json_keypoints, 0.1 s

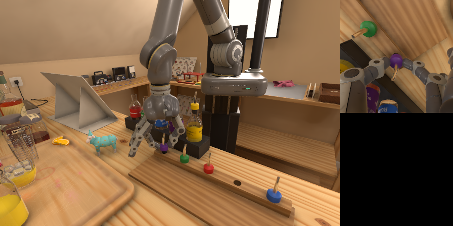R 486 -198 68, 0 0 -100, 45 -90 0, 22, tips 0 -24 176, 30 105 171, 0 21 177, -30 105 171. Base. Camera 947 -42 373, -89 -25 -37, -26 97 -3
{"arm": {"points": [485.6, -198.7, 188.1, 476.4, -179.8, 68.2, 494.9, -217.1, 68.1], "thumb": [0.0, -23.9, 175.6], "index": [30.3, 105.1, 171.1], "middle": [0.0, 21.0, 177.3], "ring": [-30.3, 105.4, 171.1]}, "base": [0.0, 0.0, 0.000]}

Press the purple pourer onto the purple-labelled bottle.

{"arm": {"points": [484.8, -197.0, 227.0, 478.8, -184.8, 107.1, 490.7, -208.7, 107.0], "thumb": [0.0, -11.9, 171.6], "index": [30.3, 96.1, 175.1], "middle": [0.0, 3.0, 171.4], "ring": [-30.3, 97.4, 175.1]}, "base": [0.1, 0.0, 0.000]}
